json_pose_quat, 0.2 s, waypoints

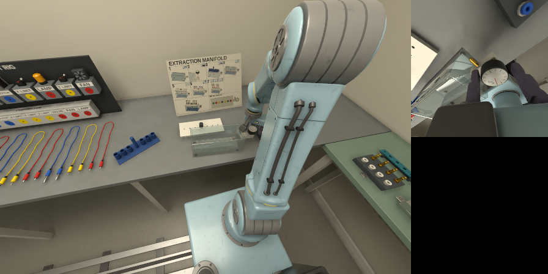R 392 -141 107, 0 0 -100, -60 -80 0, 52. Base. Head -15 52. Camera 13 165 608, 60 -16 -79, -26 -97 0
{"arm": {"position": [0.392, -0.141, 0.107], "rotation": [0.001, -0.949, 0.314, 0.000], "gripper": 0.052}, "base": [0.000, 0.000, 0.000], "head": [-0.262, 0.906]}

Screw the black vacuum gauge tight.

{"arm": {"position": [0.382, -0.136, 0.107], "rotation": [0.001, -0.995, 0.095, 0.001]}}
